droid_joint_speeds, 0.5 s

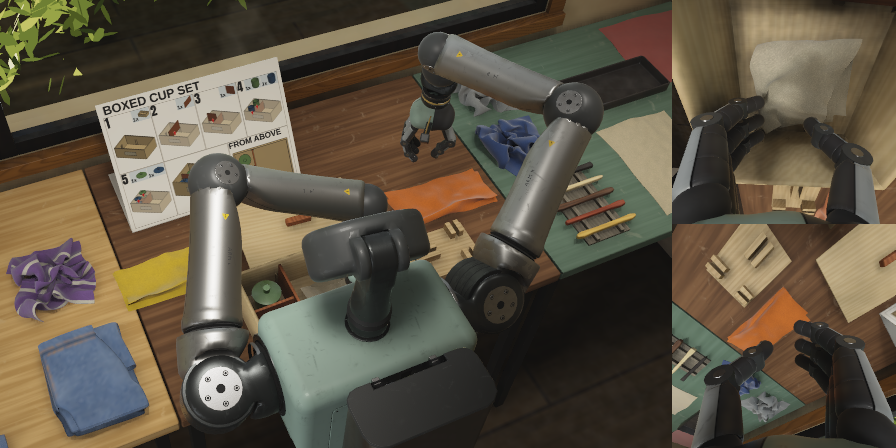R joints 144 46 -143 97 -78 33 73, 521 -392 223, 0 0 -100, 59 81 0, 24, tips 0 -22 145, 23 20 147, 0 20 147, -23 20 147. L joints 111 -15 -105 102 -65 15 28, 340 -152 66, 0 -1 -100, 100 1 0, 45, tips 0 32 145, 23 -30 147, 0 -31 147, -23 -31 147. Torso joints 613. Base. Camera -525 382 1554, 55 -30 -78, -42 -91 5

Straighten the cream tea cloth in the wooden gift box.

[0.00, 0.00, 0.00, 0.00, 0.00, 0.00, 0.00, 0.80, 0.000, 0.000, 0.000, 0.000, 0.000, 0.000, 0.000, 0.000, 0.000, 0.000, 0.000, 0.000, -0.06, -0.04, -0.06, -0.04, 0.03, -0.05, -0.01, 0.64, 0.000, 0.000, 0.000, 0.000, 0.000, 0.000, 0.000, 0.000, 0.000, 0.000, 0.000, 0.000, 0.000, 0.000, 0.000, 0.000]
